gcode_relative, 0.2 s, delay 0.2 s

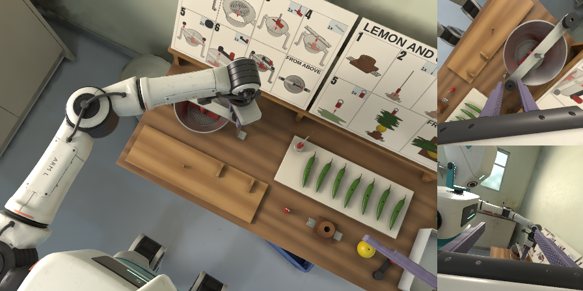R 330 -268 1265, 9 99 -7, 98 -8 16, 128. L 573 52 924, 0 0 -100, 59 81 0, 36. Base. Camera 283 -59 1915, 19 11 -97, 51 -86 0

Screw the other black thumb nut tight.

T2 G91 G1 X-0.3 Y-0.4 Z-1.7 A0.0 B0.0 C20.1 S35.1
